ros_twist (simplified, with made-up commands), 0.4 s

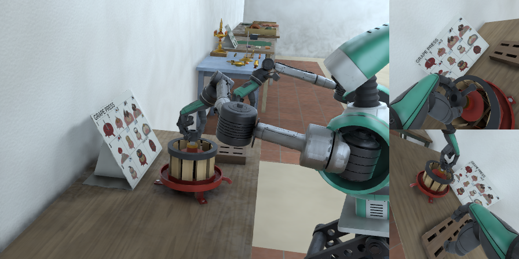R 528 -362 211, 0 0 -100, 69 72 0, 54, tips 15 12 125, 23 81 126, 7 82 126, -10 40 66, -21 39 59. L 602 -47 208, -2 2 -100, -100 1 2, 31, tips 15 -23 124, 23 -70 125, 6 -68 125, -10 -43 56, -22 -41 51. Base. Camera 16 1242 697, 39 -87 -32, -91 -42 4

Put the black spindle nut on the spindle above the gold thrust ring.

right_twist: {linear: {x: 0.000, y: 0.000, z: 0.000}, angular: {x: 0.00, y: 0.00, z: 0.00}}
right_gripper: {position: 0.054}
right_thumb: {thumb_x: 0.000, thumb_y: 0.000, thumb_z: 0.000}
right_index: {index_x: 0.000, index_y: 0.000, index_z: 0.000}
right_middle: {middle_x: 0.000, middle_y: 0.000, middle_z: 0.000}
right_ring: {ring_x: 0.000, ring_y: 0.000, ring_z: 0.000}
right_little: {little_x: 0.000, little_y: 0.000, little_z: 0.000}
left_twist: {linear: {x: 0.004, y: -0.003, z: -0.004}, angular: {x: 0.02, y: 0.00, z: -1.80}}
left_gripper: {position: 0.016}
left_thumb: {thumb_x: 0.000, thumb_y: 0.000, thumb_z: 0.000}
left_index: {index_x: 0.000, index_y: 0.000, index_z: 0.000}
left_middle: {middle_x: 0.000, middle_y: 0.000, middle_z: 0.000}
left_ring: {ring_x: 0.000, ring_y: 0.000, ring_z: 0.000}
left_little: {little_x: 0.000, little_y: 0.000, little_z: 0.000}
cmd_vel: {linear: {x: 0.000, y: 0.000}, angular: {z: 0.000}}
